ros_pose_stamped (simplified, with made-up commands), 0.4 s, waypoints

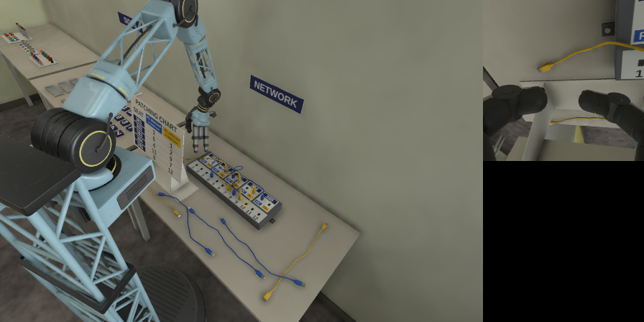R 687 98 161, -17 33 -93, -56 -81 -18, 30, tips 0 -28 158, 30 122 160, 0 25 160, -30 120 161. Base. Camera -250 -558 1050, 68 26 -69, 41 -91 6
pose: {position: {x: 0.6867, y: 0.0983, z: 0.1613}, orientation: {x: -0.941, y: 0.281, z: 0.133, w: 0.135}}
gripper: {position: 0.0304}
thumb: {thumb_x: 0.0000, thumb_y: -0.0283, thumb_z: 0.1581}
index: {index_x: 0.0303, index_y: 0.1217, index_z: 0.1597}
middle: {middle_x: 0.0000, middle_y: 0.0254, middle_z: 0.1602}
ring: {ring_x: -0.0303, ring_y: 0.1202, ring_z: 0.1609}
base: {forward: 0.0000, left: 0.0000, turn_left: 0.000}

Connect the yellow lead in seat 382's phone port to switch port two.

pose: {position: {x: 0.6514, y: 0.1569, z: 0.0811}, orientation: {x: -0.882, y: 0.462, z: 0.085, w: 0.031}}
thumb: {thumb_x: 0.0000, thumb_y: -0.0281, thumb_z: 0.1582}
index: {index_x: 0.0303, index_y: 0.1256, index_z: 0.1558}
middle: {middle_x: 0.0000, middle_y: 0.0260, middle_z: 0.1603}
ring: {ring_x: -0.0303, ring_y: 0.1238, ring_z: 0.1579}
